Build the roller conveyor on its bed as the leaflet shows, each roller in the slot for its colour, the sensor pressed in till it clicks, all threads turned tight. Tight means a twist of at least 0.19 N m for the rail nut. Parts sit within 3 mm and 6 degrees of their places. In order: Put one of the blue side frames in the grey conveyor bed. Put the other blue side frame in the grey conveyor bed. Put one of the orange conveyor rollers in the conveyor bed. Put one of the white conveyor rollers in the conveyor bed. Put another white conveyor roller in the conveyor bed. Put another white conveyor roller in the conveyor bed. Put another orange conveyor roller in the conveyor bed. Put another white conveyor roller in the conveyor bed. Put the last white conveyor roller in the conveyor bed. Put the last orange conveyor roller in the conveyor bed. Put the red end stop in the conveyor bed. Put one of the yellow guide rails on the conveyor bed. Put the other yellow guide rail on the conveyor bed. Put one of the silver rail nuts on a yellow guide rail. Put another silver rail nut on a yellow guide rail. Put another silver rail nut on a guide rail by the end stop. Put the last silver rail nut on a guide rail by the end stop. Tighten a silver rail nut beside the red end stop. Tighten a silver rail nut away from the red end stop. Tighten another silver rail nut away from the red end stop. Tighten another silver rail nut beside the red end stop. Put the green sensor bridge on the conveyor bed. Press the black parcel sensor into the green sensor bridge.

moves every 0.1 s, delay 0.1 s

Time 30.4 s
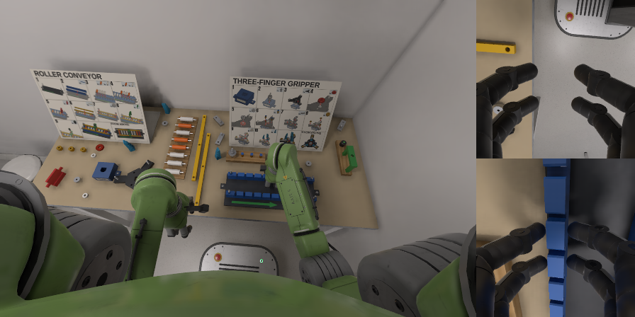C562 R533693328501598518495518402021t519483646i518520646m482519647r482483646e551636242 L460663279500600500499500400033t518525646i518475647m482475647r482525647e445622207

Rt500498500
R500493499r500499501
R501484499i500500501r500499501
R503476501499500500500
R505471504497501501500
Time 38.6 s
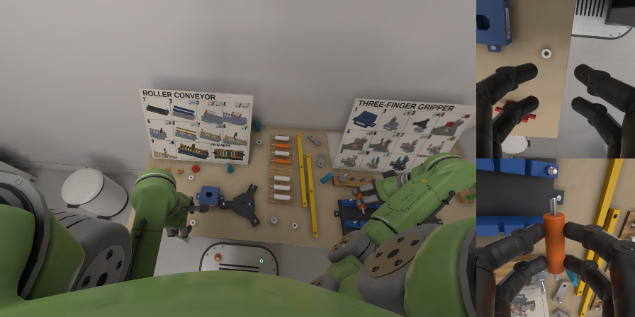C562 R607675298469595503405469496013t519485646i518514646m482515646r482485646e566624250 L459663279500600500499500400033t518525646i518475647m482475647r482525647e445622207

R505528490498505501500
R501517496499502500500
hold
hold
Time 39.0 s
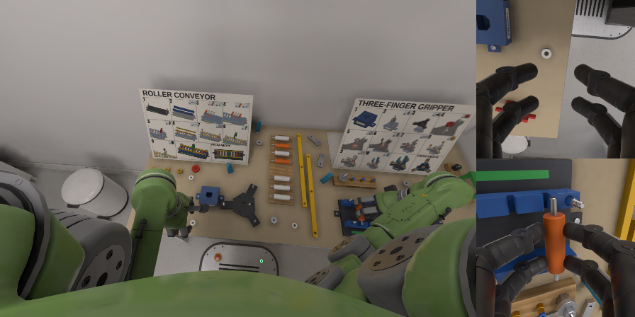C562 R610686293466594502406466507013t519485646i518514646m482515646r482485646e567630249 L459663279500600500499500400033t518525646i518475647m482475647r482525647e445622207

hold
hold
hold
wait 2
R499504502
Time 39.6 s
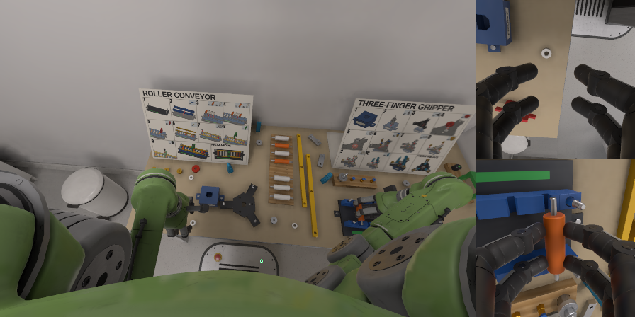C562 R610686293467594502406467507013t519485646i518514646m482515646r482485646e567630249 L459663279500600500499500400033t518525646i518475647m482475647r482525647e445622207

R500508503500501499500
R500510502
R500511500
R499511499500500500500
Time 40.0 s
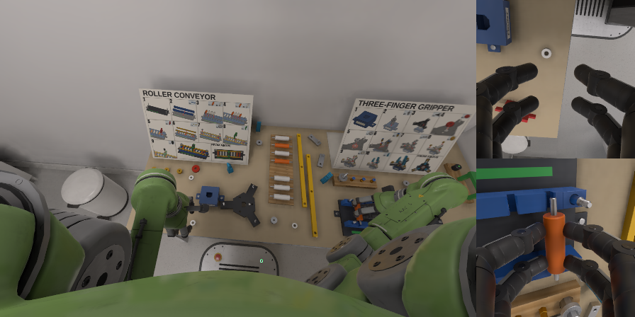C562 R611688294467594502406467508013t519485646i518514646m482515646r482485646e567632250 L459663279500600500499500400033t518525646i518475647m482475647r482525647e445622207

R499508500
R499504500
hold
hold
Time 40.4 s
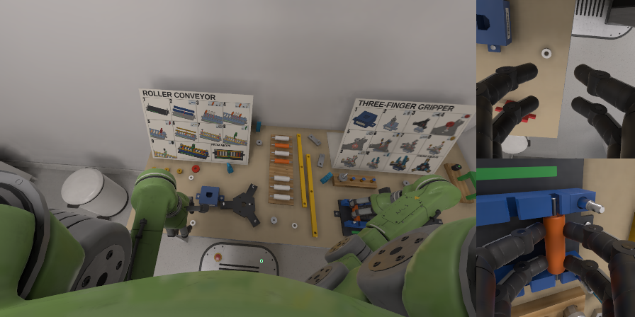C562 R610692294467594502406467508013t519485646i518514646m482515646r482485646e567633250 L459663279500600500499500400033t518525646i518475647m482475647r482525647e445622207

Rt500507497i500489496m500489496r500512496
Rt500501500i500499500m500499500r500501500
Rt500499500i500501500m500501500r500499500
Rt500499500i500501500m500501500r500499500
Rt500498500i500502500m500502500r500498500
Rt500498500i500502500m500502500r500498500
Rt500497500i500503500m500503500r500497500
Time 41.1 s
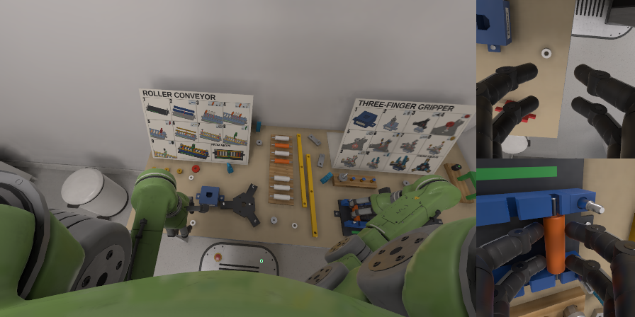C562 R610692294467594502406467508019t519482646i518517647m482517646r482482647e567633250 L459663279500600500499500400033t518525646i518475647m482475647r482525647e445622207

Rt500498500i500503500
Ri500503500m500502500
Rm500502500r500499500
R500494500t500499500r500499500
R500485500i500501500
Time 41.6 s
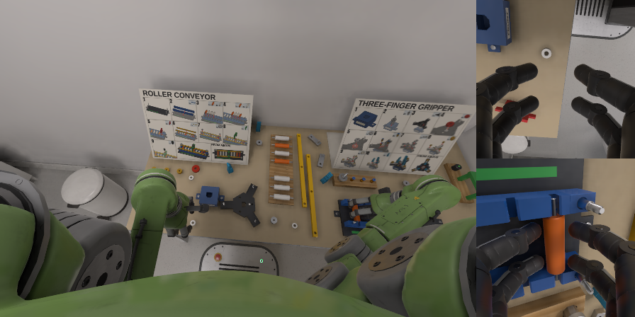C562 R610692294467594502406467508025t519479646i518520647m482520646r482480647e567633250 L459663279500600500499500400033t518525646i518475647m482475647r482525647e445622207

R498476501
R496470503500498500500
R489469511501495499500
R480470521502490498500
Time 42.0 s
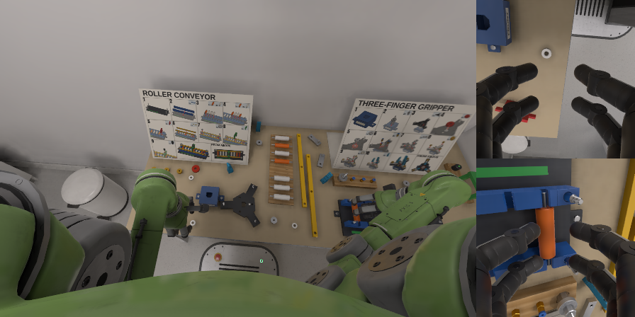C562 R610683294468595502406468507027t519479646i518521647m482521646r482479647e566629250 L459663279500600500499500400033t518525646i518475647m482475647r482525647e445622207

R470475532503485497500
R462481540503481496500
R458487543504478495500
R455491544504476495500
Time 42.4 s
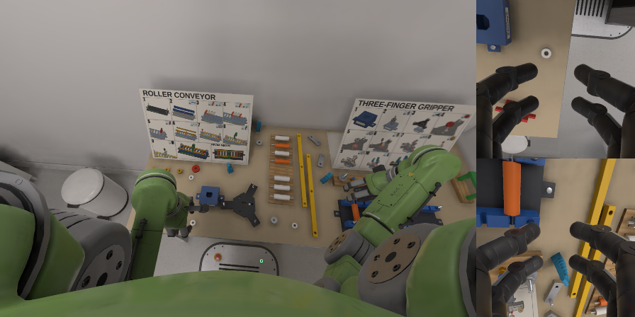C562 R599673306472596500405473487027t519479646i518521647m482521646r482479647e563625252 L459663279500600500499500400033t518525646i518475647m482475647r482525647e445622208

R454494542504475495500
R454496540504473495500
R453499534504472495500
R454502526504471495500
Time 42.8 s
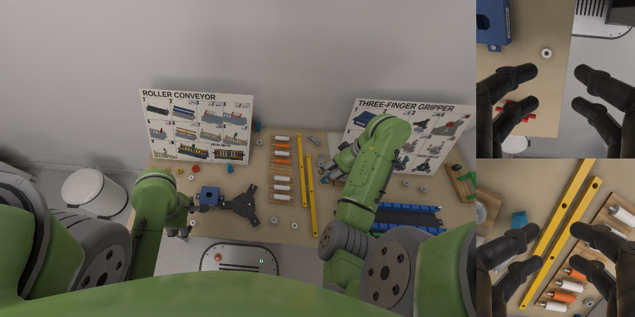C562 R580670323482598496414482452027t519479646i518521647m482521646r482479647e560625258 L459663279500600500499500400033t518525646i518475647m482475647r482525647e445622207

R456504515504471495500
R458507502504471496500
R461511488504471496500
R463515474504471496500
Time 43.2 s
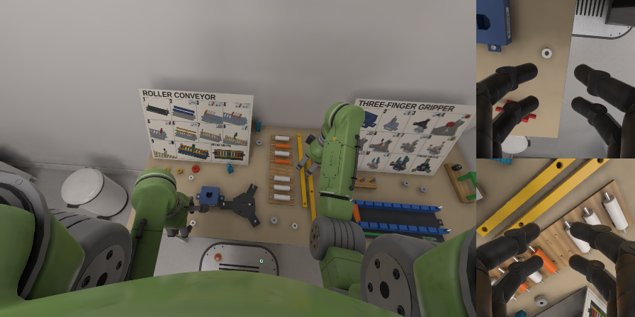C562 R562672330491599494440490420027t519479646i518521647m482521646r482479647e555626259 L460663279500600500499500400033t518525646i518475647m482475647r482525647e445622207

R466517464504472497500
R470520458504475497500
R477521462503480498500
R484520471502485499500
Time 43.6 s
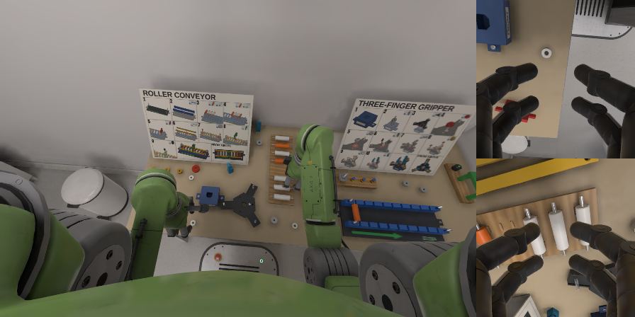C562 R548679317499600498476498403027t519479646i518521647m482521646r482479647e551631243 L460663279500600500499500400033t518525646i518475647m482475647r482525647e445622207

R491515483501492500500
R497508493500497500500
hold
R500500500
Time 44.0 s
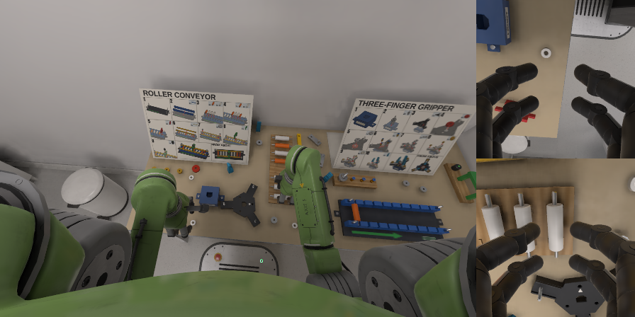C562 R543685309500600500490500400027t519479646i518521647m482521646r482479647e552633233 L460663279500600500499500400033t518525646i518475647m482475647r482525647e445622208

hold
R500506500t500501500i500498500m500498500r500503500
R501518500t500506498i500490497m500491497r500510497
R501526500t500501500i500497499m500498500r500503499
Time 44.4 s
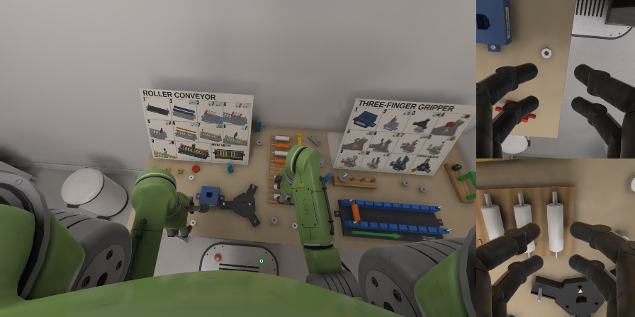C562 R543686309500600500490500400026t519479646i518521647m482521646r482479647e552633233 L460663279500600500499500400033t518525646i518475647m482475647r482525647e445622207

R500525500t500506498i500491497m500492497r500509497
R500518500t500498501i500504501m500504501r500496501
R500509499m500504502
Ri500506502r500493502
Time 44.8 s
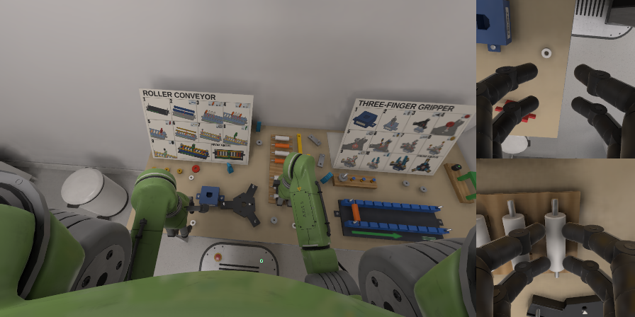C562 R544695309500600499490500400014t519484645i518514644m482514644r482487645e552636233 L460663279500600500499500400033t518525646i518475647m482475647r482525647e445622207

hold
hold
hold
hold
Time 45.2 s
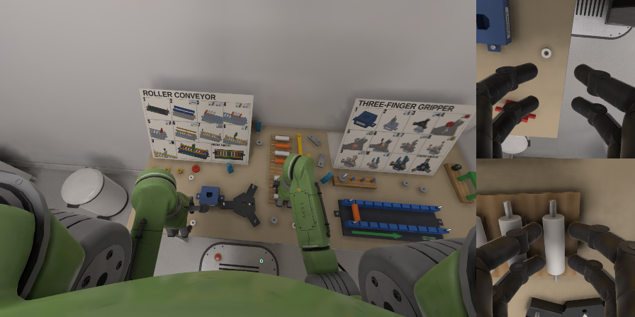C562 R544697309500600500490500400023t519480646i518520646m482520647r482481646e552636233 L460663279500600500499500400033t518525646i518475647m482475647r482525647e445622207

Rm500499499
Rt500504500i500496500m500494499r500504500
Rm500495500
Rt500504500i500496500m500496500r500504500
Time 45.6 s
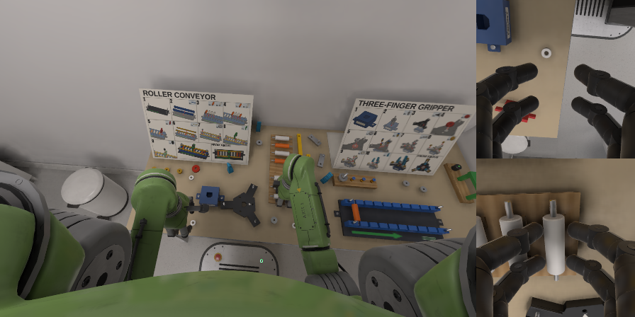C562 R544697309500600500490500400020t519482646i518518646m482517646r482482646e552636233 L460663279500600500499500400033t518525646i518475647m482475647r482525647e445622207

Rt500504500i500496500m500501500r500499500
Rt500503499i500496498m500495498r500504498
Rt500508497i500487495m500486495r500514495
Rt500514493i500479490m500478490r500521491
Rt500515493i500478490m500477489r500522490
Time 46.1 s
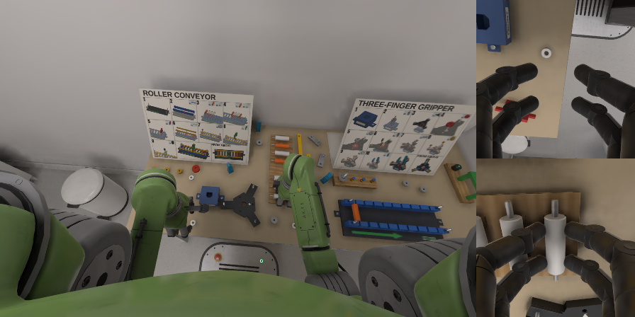C562 R544697309500600500490500400014t519485646i518515646m482515646r482484646e552636233 L460663279500600500499500400033t518525646i518475647m482475647r482525647e445622207

R500494500m500478490
R500485500r500521491
R501478504500501500500
R503476509500504501500
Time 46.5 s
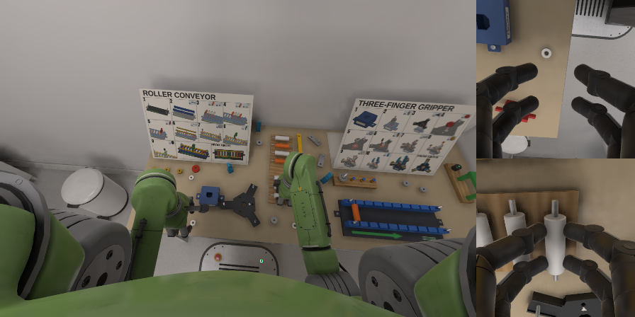C562 R544693309500600500490500400013t519485646i518515646m482514646r482485646e552635233 L460663279500600500499500400033t518525646i518475647m482475647r482525647e445622207

R508474520500509501500
R515472533499516501500
R521472539498521501500
R526473539498525502500
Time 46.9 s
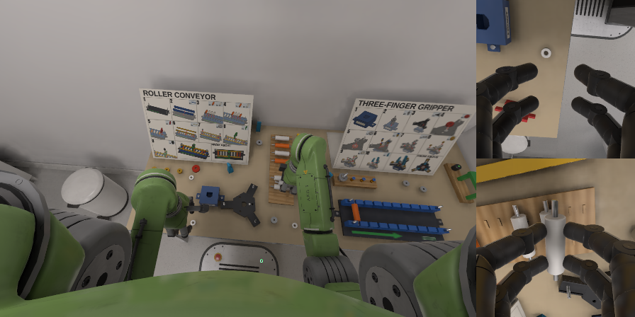C562 R548682319498600500473499404013t519485646i518515646m482514646r482485646e551633242 L460663280500600500499500400033t518525646i518475647m482475647r482525647e445622208

R530478530498525503500
R532482520499524504500
R536486508499524505500
R541489497499524506500
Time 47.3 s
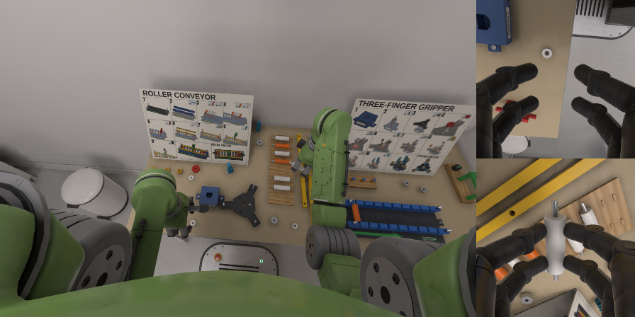C562 R559674330494600498445495417013t519485646i518515646m482514646r482485646e554629256 L460663279500600500499500400033t518525646i518475647m482475647r482525647e445622207

R546493486498524507500
R549496478498524507500
R551500471497524507500e512492490 Le500501500
R550502466496524507500
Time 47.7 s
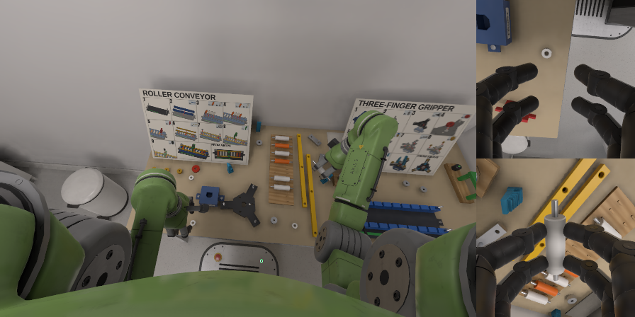C562 R577671326483599500421486441013t519485646i518515646m482514646r482485646e559627257 L460663279500600500499500400033t518525646i518475647m482475647r482525647e445622207

R549504462495523507500
R548506461495522506500
R547508461495521504500
R545511460494520504500
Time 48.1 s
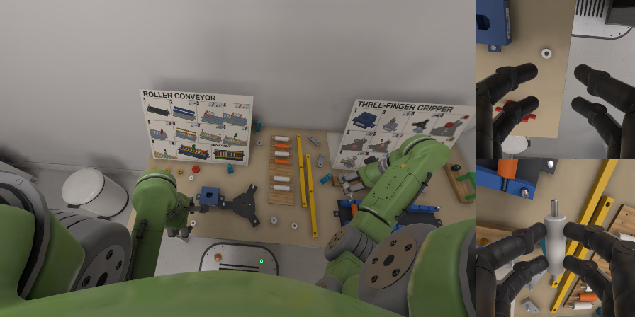C562 R600673310472596502407473475013t519485646i518515646m482514646r482485646e564625254 L460664279500600500499500400033t518525646i518475647m482475647r482525647e445624207

R541515462494519503500
R536520467494516502500
R526523475495511501500
R515523485497507501500
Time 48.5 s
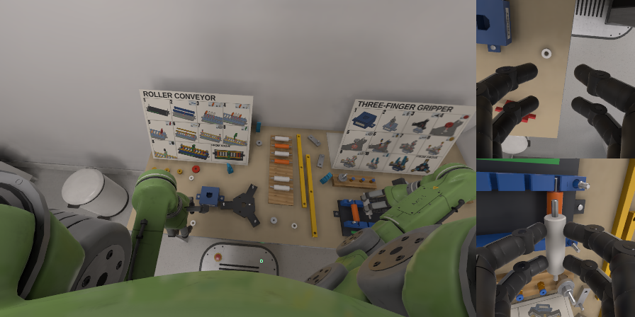C562 R616681295467594503406467502013t519485646i518515646m482514646r482485646e571626252 L459664279500600500499500400033t518525646i518475647m482475647r482525647e445624207

R506518493
hold
R499501500
R499499500500500499500
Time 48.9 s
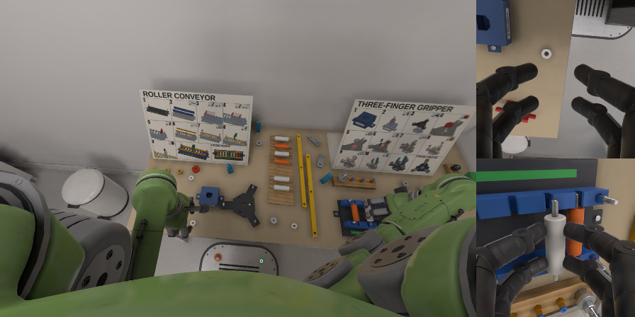C562 R619687292466594502406466507013t519485646i518515646m482514646r482485646e573629252 L459664279500600500499500400033t518525646i518475647m482475647r482525647e445624207

hold
R499502500
R499505500501499499500
R499508500
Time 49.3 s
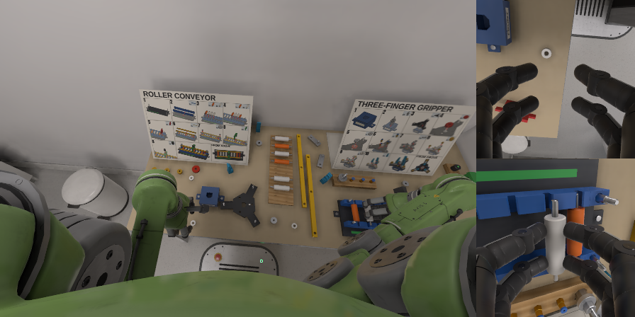C562 R619687292467594502406467507013t519485646i518515646m482514646r482485646e573629252 L459664279500600500499500400033t518525646i518475647m482475647r482525647e445624207

R499511500
R499511500
R499510500
R499507500
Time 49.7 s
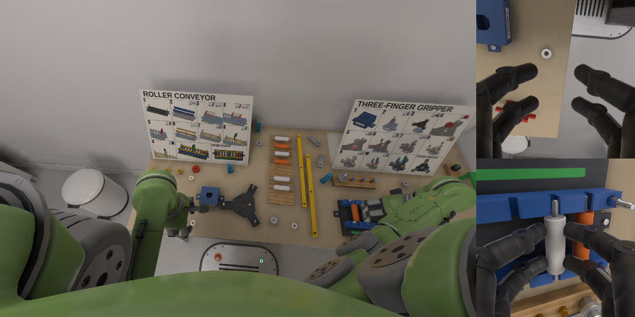C562 R619692292467594503406467506013t519485646i518515646m482514646r482485646e573631252 L459664279500600500499500400033t518525646i518475647m482475647r482525647e445624207

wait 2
Rt500510496i500485494m500485494r500515494
Rt500503499i500496499m500495499r500505499
Rt500499500i500501500m500501500r500499500
Rt500499500i500501500m500501500r500499500
Rt500498500i500501500m500501500r500498500
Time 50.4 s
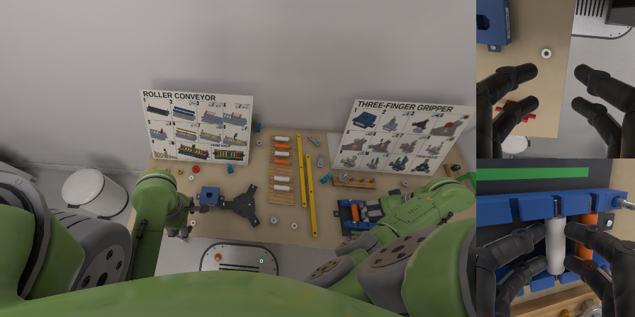C562 R619693293468595503406467506016t519484646i518516646m482516646r482483646e573632252 L459664279500600500499500400033t518525646i518475647m482475647r482525647e445624208

Rt500498500i500502500m500502500r500498500
Rt500497500i500503500m500503500r500497500
hold
Ri500502500m500503500
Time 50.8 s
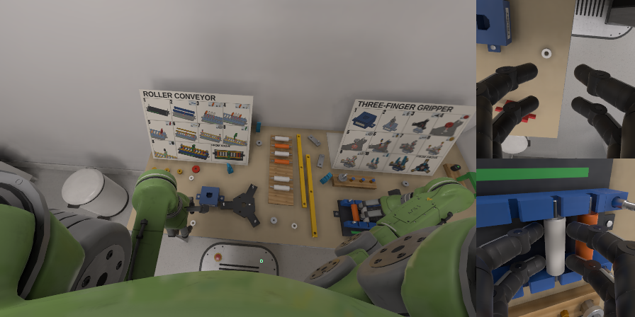C562 R619693293467595503406467506022t519481646i518519646m482518646r482481646e573632252 L459664279500600500499500400033t518525646i518475647m482475647r482525647e445624207

R500499499t500499500r500499500
R500497499t500499500i500501500m500502500r500499500
R500489500t500499500i500501500
R499480501500499500500t500499500r500499500
R496473503501497500500
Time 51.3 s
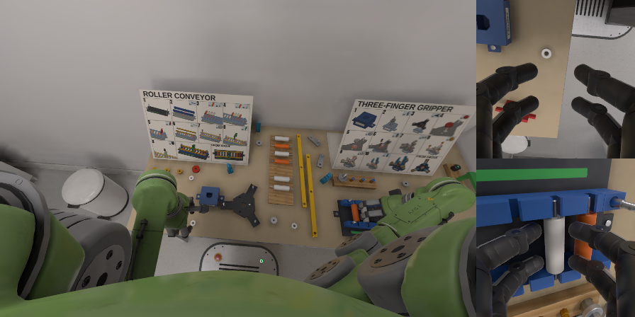C562 R619691292468595503406467506025t519480646i518520646m482521646r482479646e573632252 L459664279500600500499500400033t518525646i518475647m482475647r482525647e445624207

R490471508501493499500
R481473518502487497500i500501500
R471478528503480495500
R464485536504475495500
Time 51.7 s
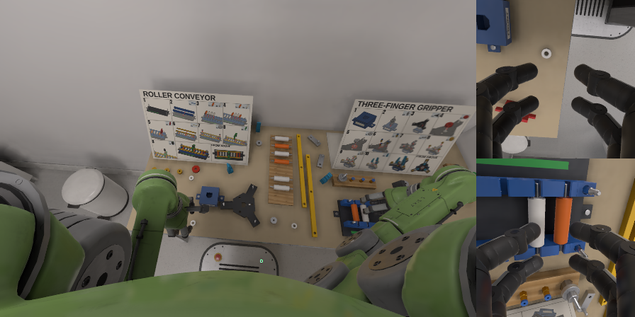C562 R615680296470595502405470496026t519479646i518521646m482521646r482479646e570627252 L459664279500600500499500400033t518525646i518475647m482475647r482525647e445624208

R461489541504473495500
R460492543504474495500
R459494544504475496500
R457496543504474496500
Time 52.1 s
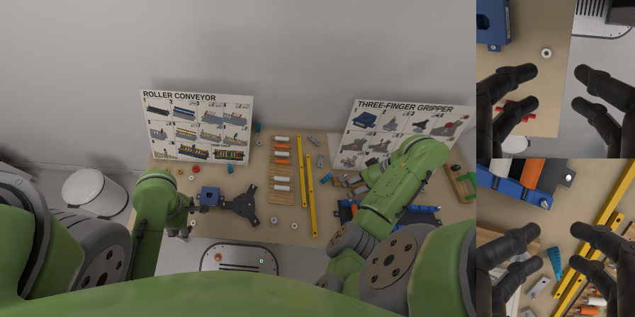C562 R600675312478598497411479460027t519479646i518522646m482521646r482479646e565626256 L460664279500600500499500400033t518525646i518475647m482475647r482525647e445624207

R456496540504474496500
R455498533505475496500
R455500525505476497500
R455503514504476497500
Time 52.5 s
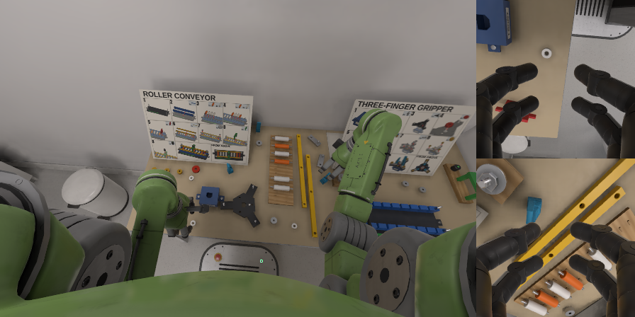C562 R582674328486599495431487429027t519479646i518522646m482521646r482479646e561626262 L459664279500600500499500400033t518525646i518475647m482475647r482525647e445624207

R455506504504477496500
R453510491504476496500
R452513481504475496500
R454516474504477496500
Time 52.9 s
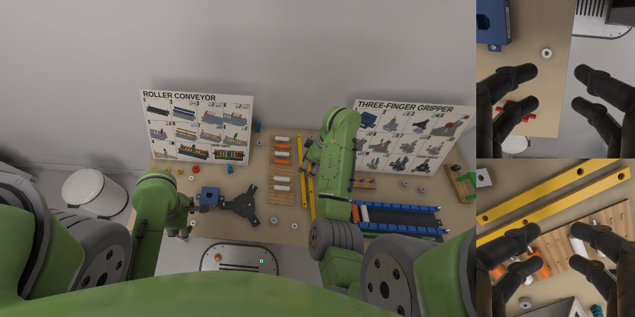C562 R563677331494600496459494409027t519479646i518522646m482521646r482479646e555628258 L460664279500600500499500400033t518525646i518475647m482475647r482525647e445624207

R459518472503480497500
R471519477502486498500
R482517485501491499500
R492510493
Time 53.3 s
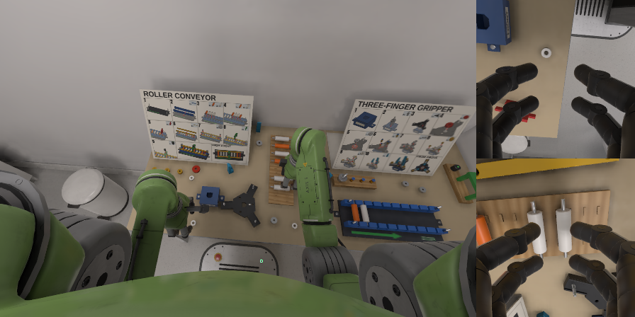C562 R547684321500600500487500401027t519479646i518522646m482521646r482479646e551632245 L460664279500600500499500400033t518525646i518475647m482475647r482525647e445624208

hold
R500500499
R500500499
R500503499t500502500i500498500m500498500r500502500
